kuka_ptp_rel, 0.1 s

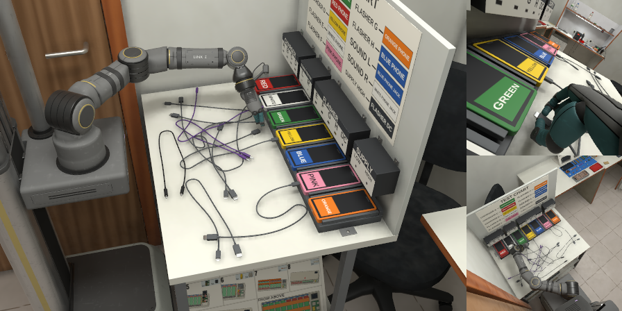R joints -54 87 -84 62 46 73 102, 609 67 826, 29 -3 -96, -12 -99 0, 2, tips 16 29 90, 15 50 92, 5 38 52. Torso joints 486. Base. Camera 255 -1138 1760, 16 74 -65, 97 -22 -1

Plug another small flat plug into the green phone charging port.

GRIP(0.4)
SET_thumb({thumb_x -1.0, thumb_y -5.0, thumb_z 3.0})
SET_index({index_x -1.0, index_y 4.0, index_z 3.0})
